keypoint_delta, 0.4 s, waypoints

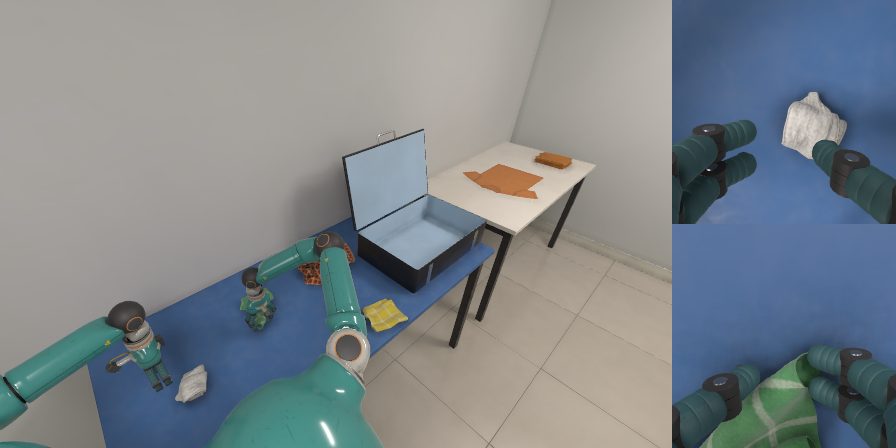R -291 991 803, 1 100 1, -76 1 -65, 30, tips 0 -24 145, 12 23 146, -12 23 147. L -481 809 486, 0 100 1, -64 -1 76, 35, tips 0 27 145, 12 -25 147, -12 -25 147. Base. Camera 1011, -1 56 83, 100 1 0

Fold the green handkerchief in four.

R500502500496499496505499503t500504500i500496500m500495500 L500500500498499504504500497t500500500i500500500m500500500 B500500500
